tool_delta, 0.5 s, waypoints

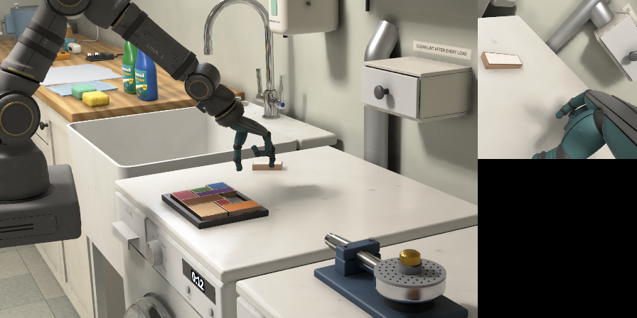R 19 468 1634, 1 100 -4, 97 -1 23, 39, tips 13 4 104, 12 74 105, 5 37 62. Base. Camera 1373, -1 27 96, 100 4 0

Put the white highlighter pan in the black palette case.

R574533502491481428501t500500500i500499500m500500499 B500500500
